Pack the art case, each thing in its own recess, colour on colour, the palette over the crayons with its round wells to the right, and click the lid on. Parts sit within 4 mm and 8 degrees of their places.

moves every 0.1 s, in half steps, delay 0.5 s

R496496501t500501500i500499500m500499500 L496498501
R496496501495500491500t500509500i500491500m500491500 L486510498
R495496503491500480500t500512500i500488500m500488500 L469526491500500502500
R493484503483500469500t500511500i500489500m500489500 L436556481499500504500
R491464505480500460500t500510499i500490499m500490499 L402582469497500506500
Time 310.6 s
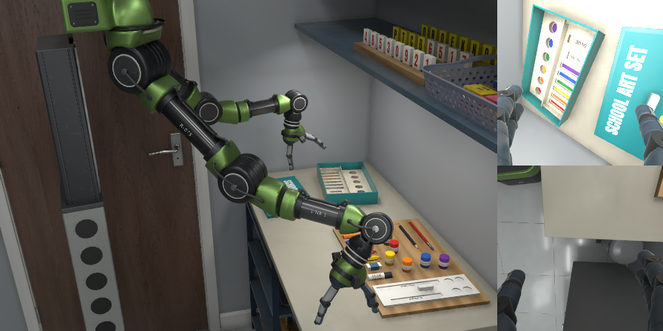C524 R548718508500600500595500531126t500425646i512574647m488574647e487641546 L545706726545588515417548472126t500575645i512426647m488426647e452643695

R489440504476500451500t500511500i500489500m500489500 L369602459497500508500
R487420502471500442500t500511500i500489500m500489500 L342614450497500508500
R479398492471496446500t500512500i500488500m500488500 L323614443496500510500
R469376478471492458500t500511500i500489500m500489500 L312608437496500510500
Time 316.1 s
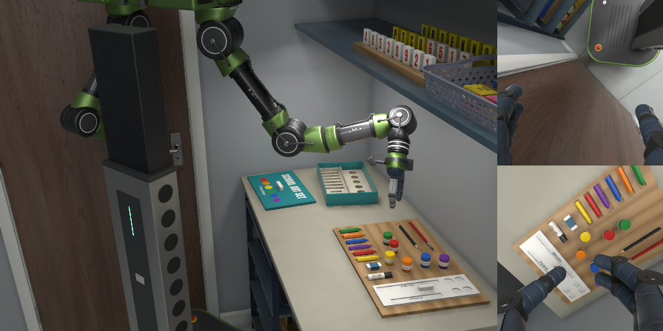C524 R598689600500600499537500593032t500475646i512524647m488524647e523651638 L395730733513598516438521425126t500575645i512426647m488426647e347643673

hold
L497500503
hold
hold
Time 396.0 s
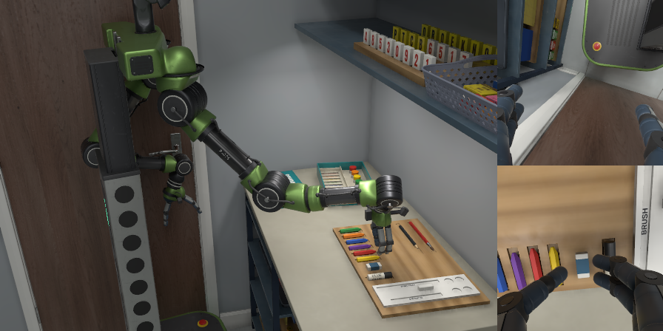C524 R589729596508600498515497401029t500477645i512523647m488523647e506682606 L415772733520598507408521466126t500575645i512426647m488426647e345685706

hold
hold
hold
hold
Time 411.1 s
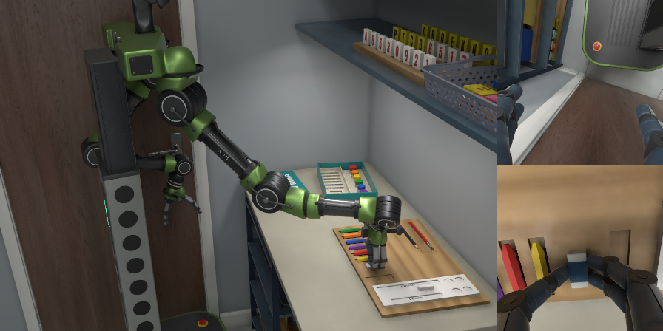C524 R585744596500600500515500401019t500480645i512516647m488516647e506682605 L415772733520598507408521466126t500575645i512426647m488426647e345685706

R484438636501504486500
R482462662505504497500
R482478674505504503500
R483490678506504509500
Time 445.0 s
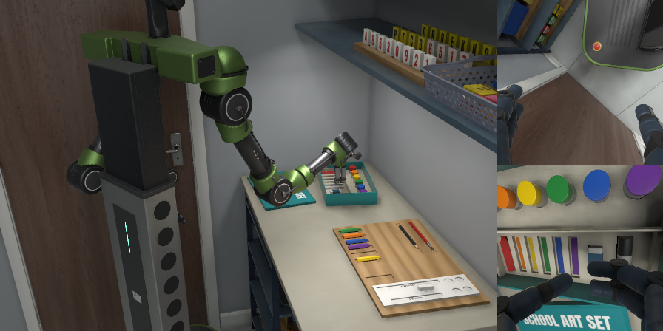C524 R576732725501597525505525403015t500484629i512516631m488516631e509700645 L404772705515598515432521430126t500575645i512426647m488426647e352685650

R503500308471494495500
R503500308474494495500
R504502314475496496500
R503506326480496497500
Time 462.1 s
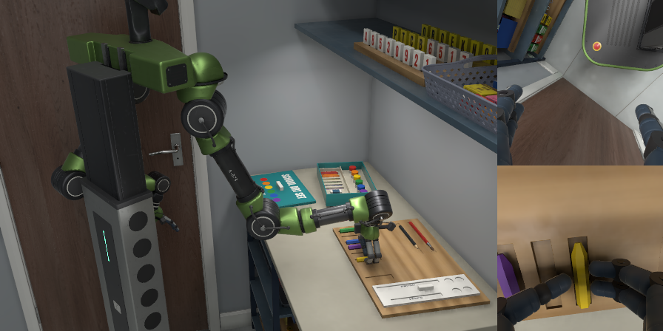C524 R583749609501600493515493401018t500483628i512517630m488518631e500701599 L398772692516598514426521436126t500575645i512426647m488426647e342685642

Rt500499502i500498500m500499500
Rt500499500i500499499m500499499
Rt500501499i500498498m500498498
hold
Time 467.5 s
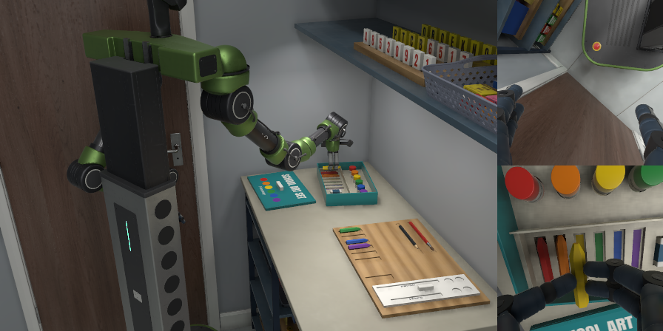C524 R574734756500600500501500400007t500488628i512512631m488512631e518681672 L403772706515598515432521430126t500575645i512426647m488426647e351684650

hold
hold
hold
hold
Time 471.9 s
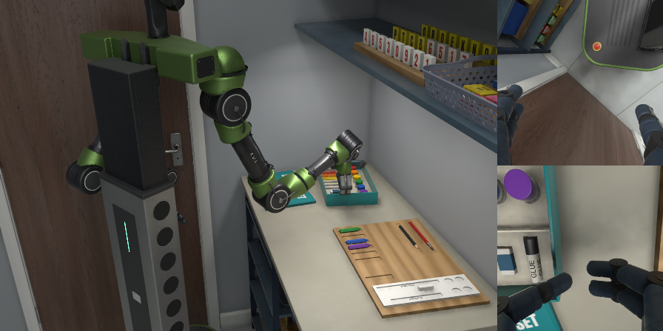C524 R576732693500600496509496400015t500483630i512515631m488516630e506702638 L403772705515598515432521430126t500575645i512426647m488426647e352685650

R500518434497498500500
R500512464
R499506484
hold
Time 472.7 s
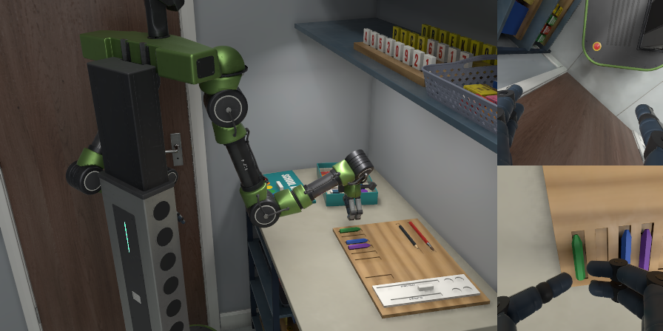C524 R577735653501600494514493401015t500483630i512515631m488516630e499706625 L403772705515598515432521430126t500575645i512426647m488426647e352685650

hold
R498500503
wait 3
R498498499
hold
hold
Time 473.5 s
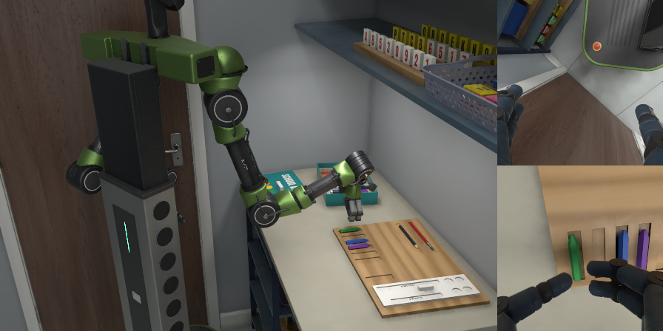C524 R577735653501600493514493401015t500483630i512515631m488516630e499706625 L403772705515598515432521430126t500575645i512426647m488426647e352685650

R499514502t500498500i500502499m500502500
R496530505
R496552505
R495564504i500501500
R496562502
R497554500
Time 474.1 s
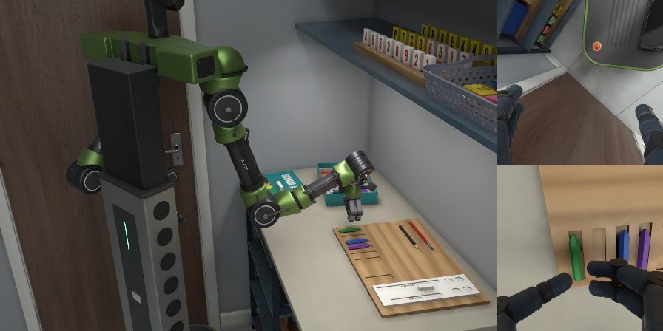C524 R577735653501600493514493401015t500483630i512515631m488516630e499706625 L403772705515598515432521430126t500575645i512426647m488426647e352685650

R500538500
R498526499
hold
R498510499
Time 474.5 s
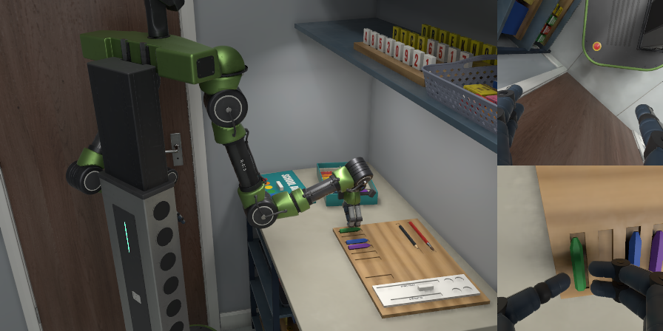C524 R577743653501600493514493401019t500481630i512517630m488518630e497707624 L403772705515598515432521430126t500575645i512426647m488426647e352685650

hold
hold
Rt500498502
Rt500497503
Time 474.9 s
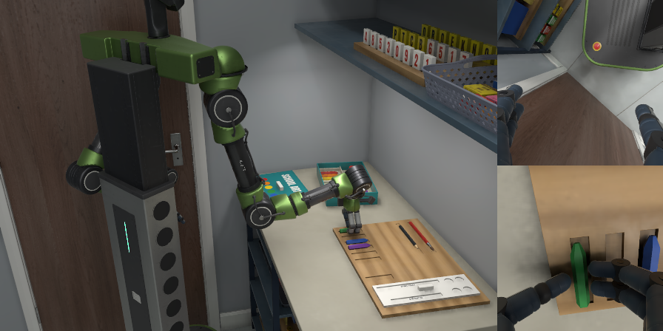C524 R577748654501600493514493401018t500482629i512517630m488518630e496707624 L403772705515598515432521430126t500575645i512426647m488426647e352685650

Rt500501502i500496500m500496500
Rt500503502i500495500m500495500
hold
Rt500503501i500498500m500495500
Rt500503502i500501500m500501500
Rt500503502i500501500m500501500
Rt500498502i500499500m500499500
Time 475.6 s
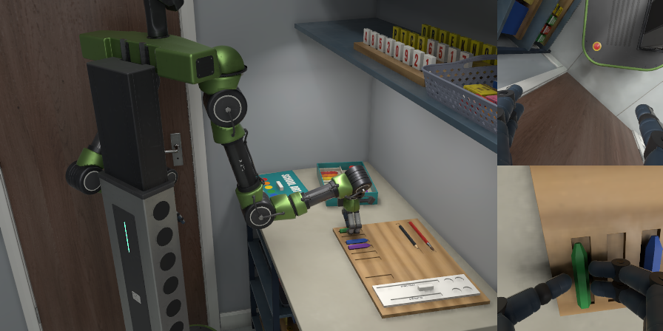C524 R577749654501600494514493401017t500483628i512517630m488517630e495707624 L403772705515598515432521430126t500575645i512426647m488426647e352685650

Rt500499500i500497499m500496499
Rt500500499i500496498m500495498
R497500498i500497499
R498490499m500497499
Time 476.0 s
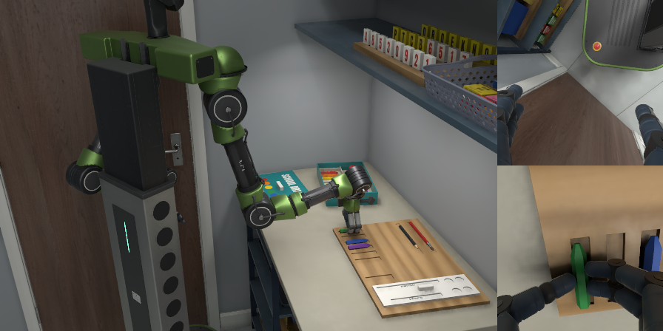C524 R577749654501600493514493401009t500488628i512514631m488513631e495707624 L403772705515598515432521430126t500575645i512426647m488426647e352685650

R497478500
R498464503
R497438520t500502499
R497416543i500498499
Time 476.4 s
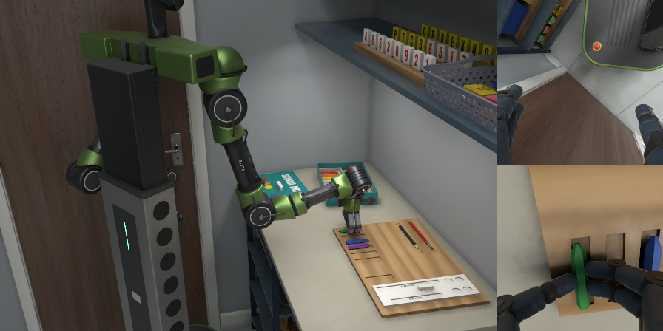C524 R577749654501600493514493401008t500488627i512513630m488513630e495707624 L403772705515598515432521430126t500575645i512426647m488426647e352685650

R497412583502502501500t500503499
R496424620502504501500
R495450648503506502500
R493470664504506501500m500497499
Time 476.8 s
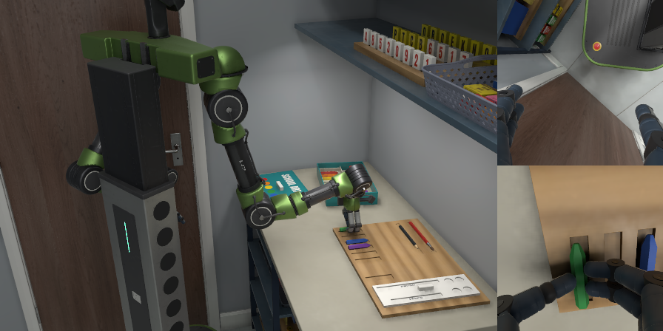C524 R577747654501600493514493401008t500488628i512512630m488512630e496707624 L404772705515598515432521430126t500575645i512426647m488426647e352685650

R494486669506508499500i500497499
R491494672506508499500
R494498672506508499500
R494498672506508499500
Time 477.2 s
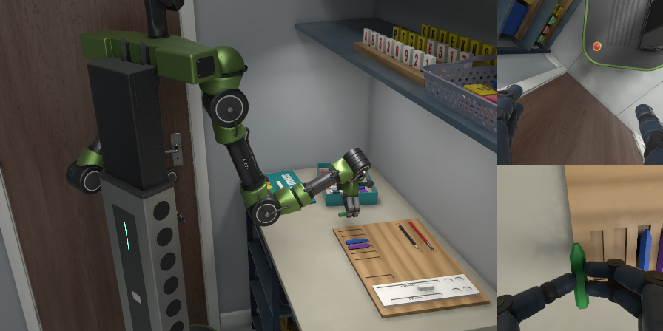C524 R576735663501600493513493401007t500488628i512513630m488512631e500706627 L403772705515598515432521430126t500575645i512426647m488426647e352685650

R494498672506508499500
R493498671506510499500
R493500671506508499500
R493500671506508499500
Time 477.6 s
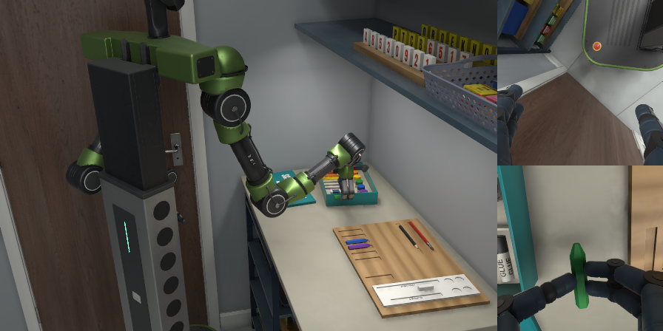C524 R576732688500600495510495401007t500488628i512512630m488512631e505703636 L403772705515598515432521430126t500575645i512426647m488426647e352685650

R494502659506506499500
R495506642506506499500
R495512609
R496516575
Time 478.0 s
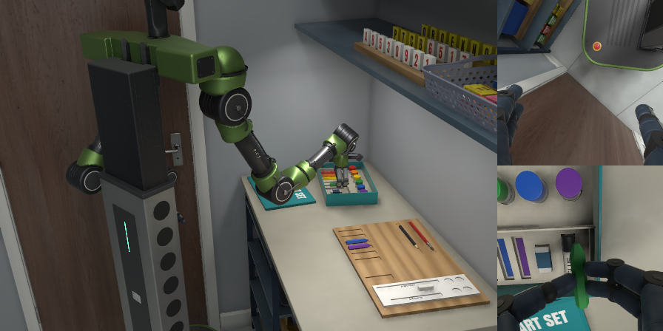C524 R576732715500600497505497400007t500488628i512512631m488512631e511698648 L404772706515598515432521430126t500575645i512426647m488426647e352685650

R498514542
hold
hold
hold
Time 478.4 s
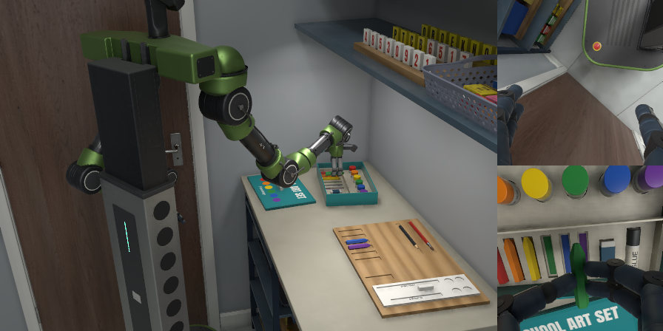C524 R575732740499600498502498400007t500488628i512512631m488512631e516689662 L403772706515598515432521430126t500575645i512426647m488426647e352685650

hold
hold
hold
hold
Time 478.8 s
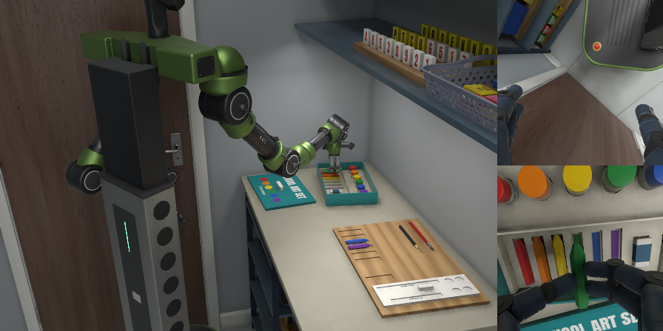C524 R575734749499600499501499400007t500488628i512512631m488512631e517685668 L403772706515598515432521430126t500575645i512426647m488426647e352685650

R500498497
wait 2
R500516497
R501534496500498497500
R501552496
R500558497
R500552497
R497540498
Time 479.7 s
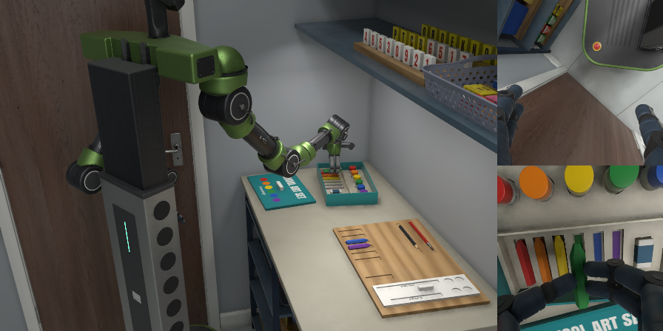C524 R575735749500600500501500400007t500488628i512512631m488512631e517685668 L403772706515598515432521430126t500575645i512426647m488426647e352685650

R498528499
R498520499
hold
R498506499
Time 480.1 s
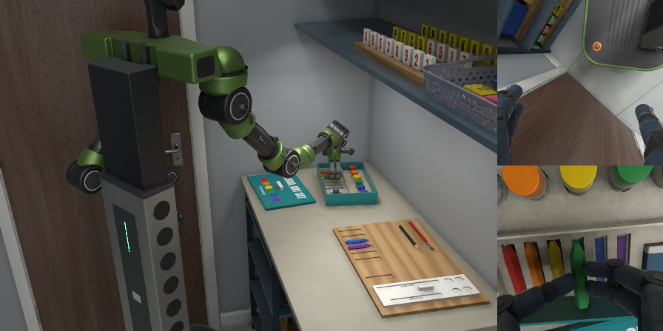C524 R575742749501600499501499400007t500488628i512512631m488512631e517685667 L403772706515598515432521430126t500575645i512426647m488426647e352685650

hold
hold
hold
hold
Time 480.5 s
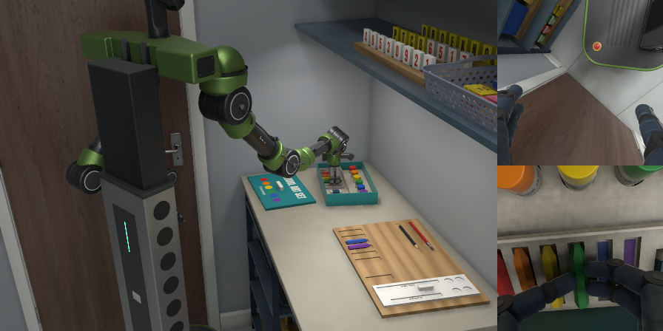C524 R575747749501600500501499400007t500488628i512512631m488512631e517685668 L403772706515598515432521430126t500575645i512426647m488426647e352685650

Rt500502499i500499499m500498499
Rt500500501i500499500m500499500
Rt500498500i500502500m500502500
Rt500497500i500503500m500503500
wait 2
R500488497
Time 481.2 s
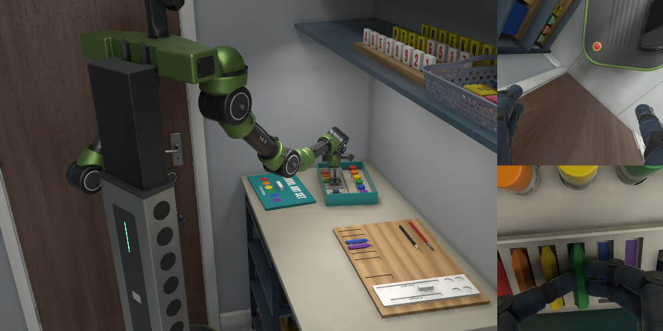C524 R575747749501600500501500400007t500488628i512512631m488512631e517685668 L403772706515598515432521430126t500575645i512426647m488426647e352685650

R498468496
R500444480m500501500
R499422452500498500500t500499501
R501422413497496500500
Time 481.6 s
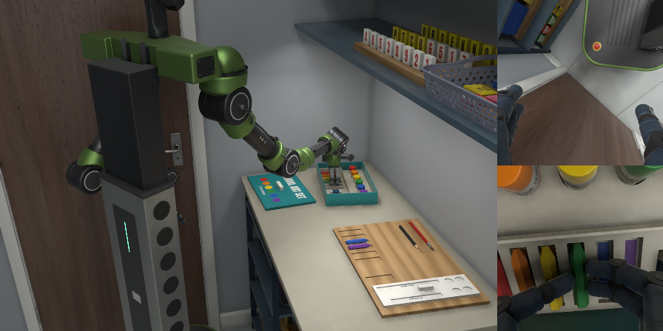C524 R575747749501600500501500400011t500486628i512515631m488514630e517685668 L403772706515598515432521430126t500575645i512426647m488426647e352685650

R502434373494494501500t500499501
R504456344493490500500t500499501
R503476328492488501500
R502490323492486501500
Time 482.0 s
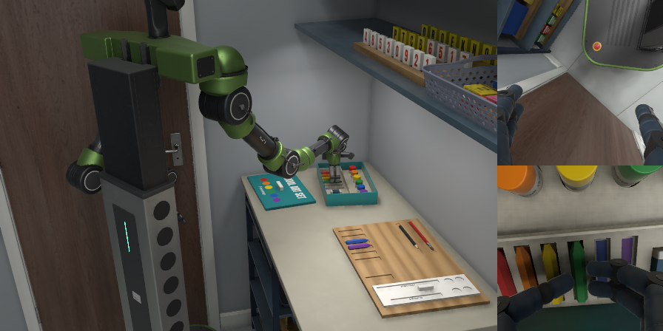C524 R575744749501600500501500400013t500485628i512515631m488515631e517685667 L403772706515598515432521430126t500575645i512426647m488426647e352685650

R502496320489484501500
R502498320488484499500
R502498320488484499500
R502500320488484499500
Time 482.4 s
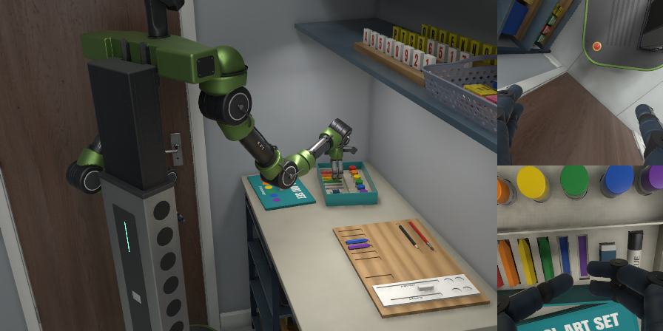C524 R575734733501600498504498400014t500484629i512515631m488515631e514692658 L403772706515598515432521430126t500575645i512426647m488426647e352685650

R502500320490486500500
R503504326490486500500
R501506337492490501500
R502510363493492500500
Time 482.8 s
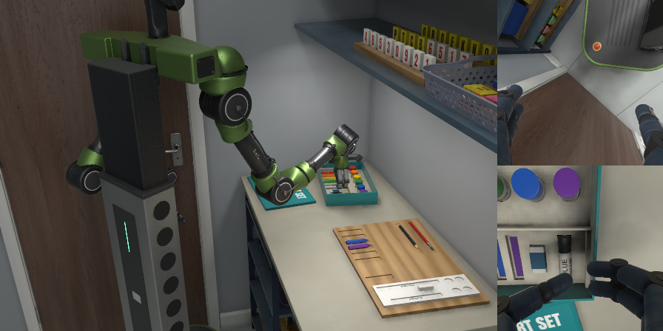C524 R576732706501600494512494401015t500484630i512515631m488515631e509700645 L403772705515598515432521430126t500575645i512426647m488426647e352685650

R499516399494494501500
R498518433
hold
hold
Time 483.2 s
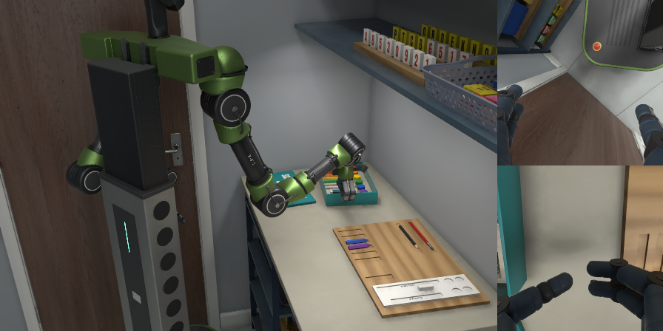C524 R576732679503599490519489402015t500484630i512515631m488515631e504704634 L403772705515598515432521430126t500575645i512426647m488426647e352685650

hold
hold
hold
B498497495
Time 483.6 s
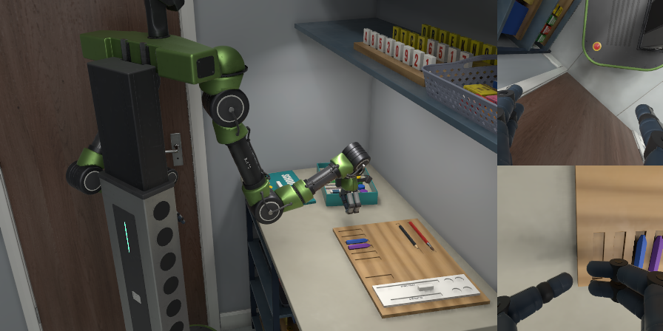C524 R577735661503599487523487404015t500484630i512515631m488515631e501706628 L403772705515598515432521430126t500575645i512426647m488426647e352685650

B493490482
B487482468
B485479462
B488483471
hold
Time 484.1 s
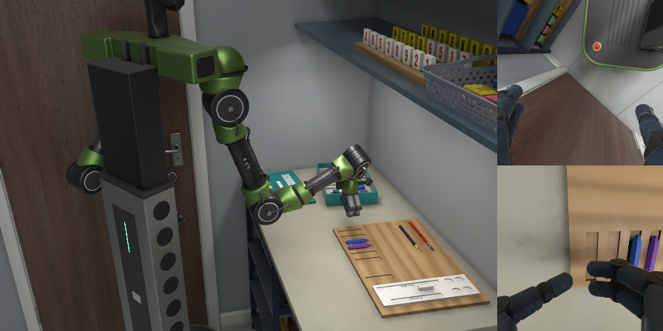C524 R577735659503599486523486404015t500484630i512515631m488515631e501706628 L403772705515598515432521430126t500575645i512426647m488426647e352685650

hold
hold
hold
hold
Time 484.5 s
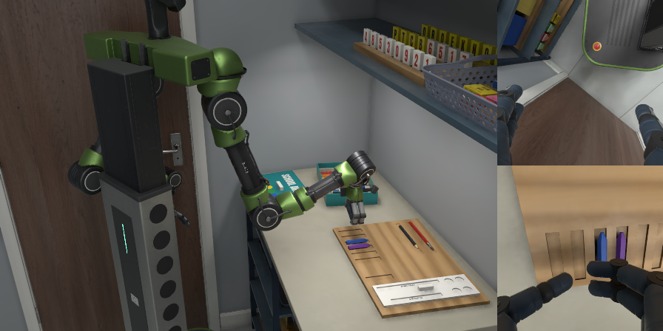C524 R578735641502599486516486402015t500484630i512515631m488515631e500706615 L409772700516598514427521435126t500575645i512426647m488426647e353685648

hold
hold
hold
hold
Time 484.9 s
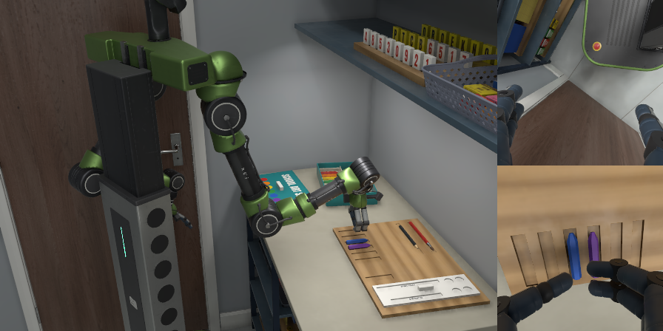C524 R579735635502599486514486402015t500484630i512515631m488515631e500706610 L411772697516598514426521437126t500575645i512426647m488426647e355685647

hold
R499514502t500498500i500502500m500502500
R500530500
R499550497500498500500t500498500
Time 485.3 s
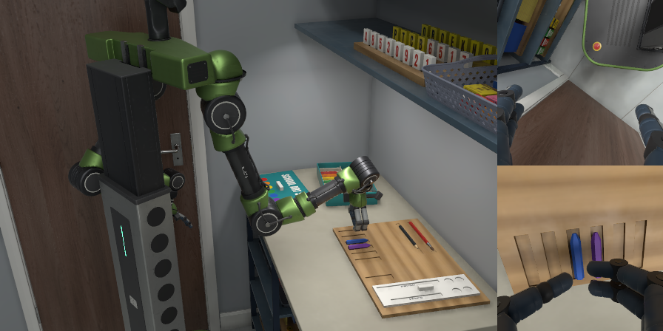C524 R579736635502599486514486402015t500484630i512515631m488515631e500706611 L411772697516598514426521437126t500575645i512426647m488426647e354685648

R498562499
R498560499
R497552501
R500538500
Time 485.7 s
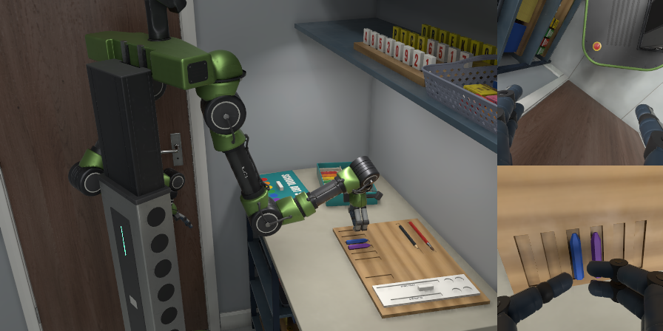C524 R579736635502599486514486402015t500483630i512516631m488516631e500706611 L411772698516598514426521437126t500575645i512426647m488426647e354685648

R498526499
hold
hold
hold
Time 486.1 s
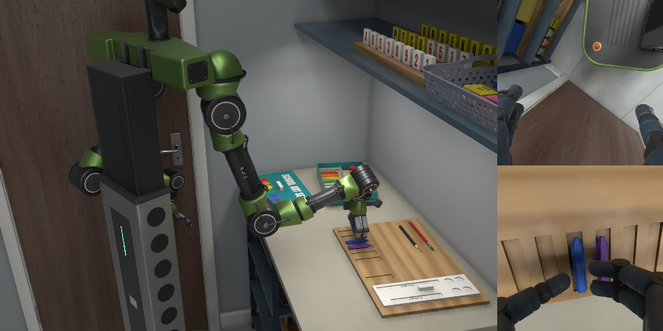C524 R579744635502599486514486402019t500482630i512517631m488517631e498706610 L411772697516598514426521437126t500575645i512426647m488426647e354685648

Rt500498502
hold
Rt500497503
Rt500501502i500496500m500496500
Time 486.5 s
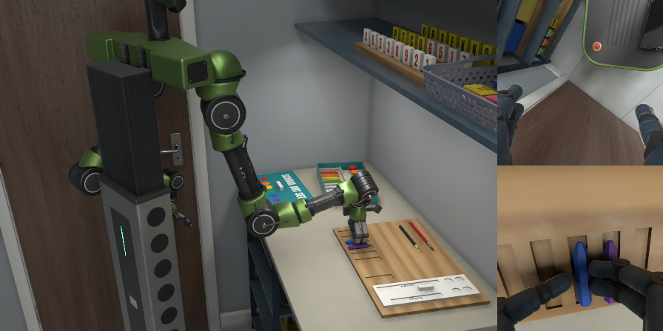C524 R579748635502599486514486402018t500483628i512517631m488517631e497706610 L411772697516598514426521437126t500575645i512426647m488426647e354685648

Rt500503502i500495500m500495500
Ri500495500m500495500
Rt500503501i500495500m500495500
R499506497t500503501i500495500m500495500
Rt500499501i500499500m500499500
Rt500501500i500499498m500499498
Rt500502499i500497498m500497498
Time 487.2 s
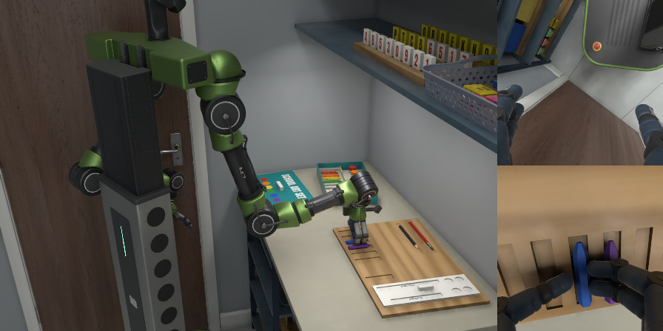C524 R579748635502599487514486402013t500485628i512515631m488515631e497707610 L411772698516598514426521437126t500575645i512426647m488426647e354685648

Ri500497498m500497498
R498498499
R498488499
R498476499
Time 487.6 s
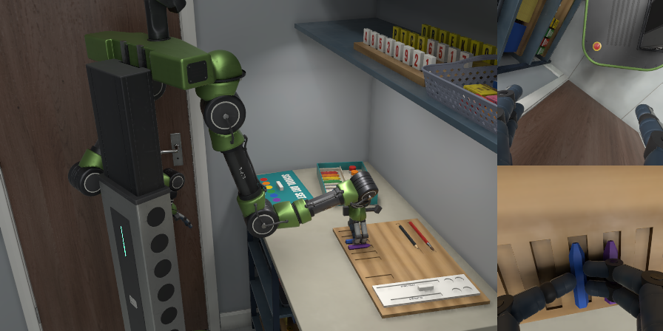C524 R579748635502599486514486402007t500487628i512512631m488512631e497707610 L411772698516598514426521437126t500575645i512426647m488426647e354685648

R498458503
R497432527
R496410559503502499500
R495412603
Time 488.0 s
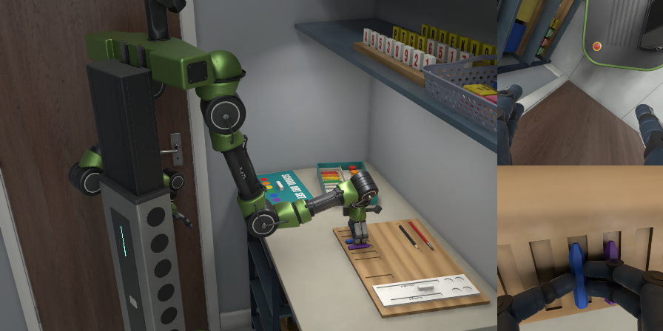C524 R579749635502599486514486402007t500488628i512512631m488512631e497707610 L411772697516598514426521437126t500575645i512426647m488426647e354685648

R493430640504504500500
R491458666506506501500
R489478680506508501500
R489490684509508501500
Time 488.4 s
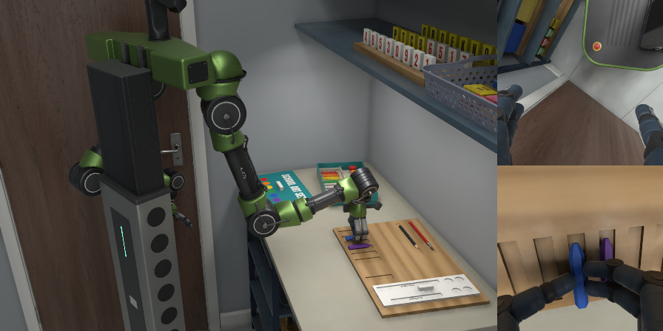C524 R579744636502599486514486402007t500487628i512512631m488512631e498706610 L411772697516598514426521437126t500575645i512426647m488426647e354685648

R488496686509508501500
R488498686511508502500
R488498686510508499500
R488500686510508499500
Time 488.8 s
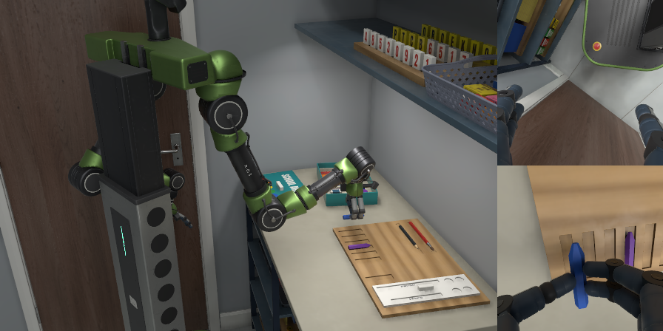C524 R579733654502599488513487402007t500487628i512512631m488512631e503704616 L411772697516598514426521437126t500575645i512426647m488426647e354685648

R488500686510508499500
R488500686510508499500
R489500684510508499500
R490502675510506499500
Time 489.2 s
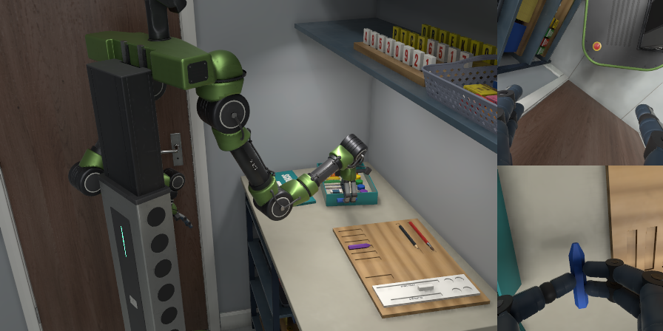C524 R577732682500600491509491401007t500487628i512512631m488512631e508700627 L411772698516598514426521437126t500575645i512426647m488426647e354685648

R490506659
R493512625506504499500
R495516587
R498514548
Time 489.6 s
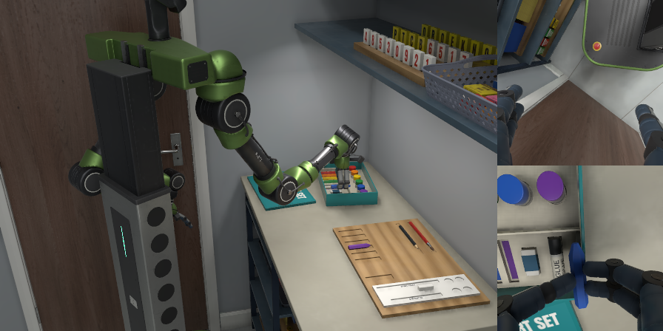C524 R576732710500600495504495400007t500487628i512512631m488512631e513694640 L411772698516598514426521437126t500575645i512426647m488426647e354685648

hold
R499504506503500499500
hold
R498500499
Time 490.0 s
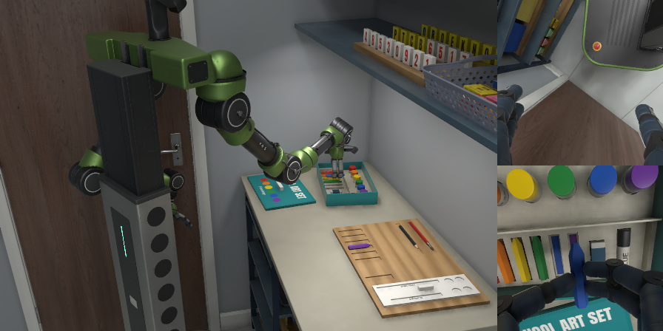C524 R575733736500600498502498400007t500487628i512512631m488512631e518683655 L411772698516598514426521437126t500575645i512426647m488426647e354685648

hold
R500500500
R501516498501500498500
R503534499
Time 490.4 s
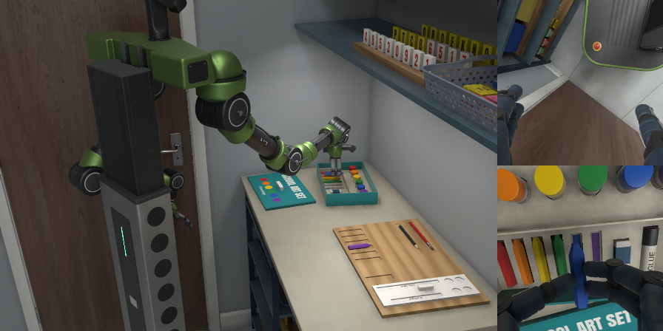C524 R575735742500600499501499400007t500487628i512512631m488512631e519679659 L411772698516598514426521437126t500575645i512426647m488426647e354685648

R501550498
R500556500
R498550499
R498538499
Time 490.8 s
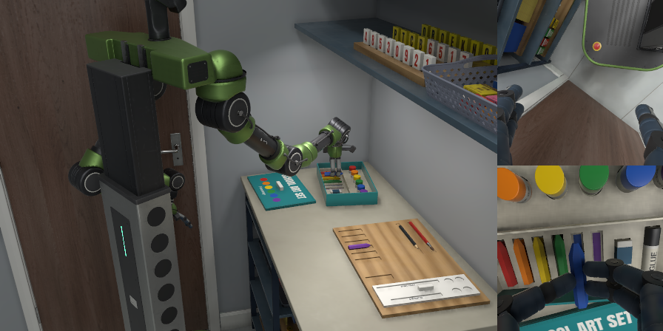C524 R575735742500600500501500400007t500487628i512512631m488512631e519679659 L411772698516598513426521437126t500575645i512426647m488426647e354685648

R498528499
R499520497
hold
hold
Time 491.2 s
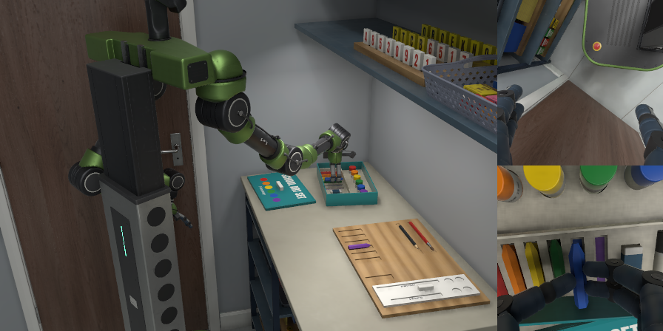C524 R575742742500600500501500400007t500487628i512512631m488512631e519679659 L411772698516598514426521437126t500575645i512426647m488426647e354685648

hold
R498500499
hold
hold
